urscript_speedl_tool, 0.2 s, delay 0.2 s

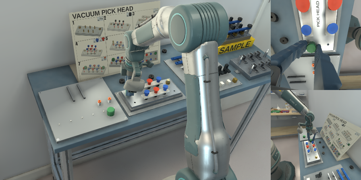R 61 784 840, 0 100 0, 13 0 -99, 28. Camera 824, 7 67 74, 99 -11 0

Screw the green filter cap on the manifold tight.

speedl(in_tool([-0.029, -0.004, 0.001, 0.00, 0.01, 1.96]), a=5)
rq_move(203)
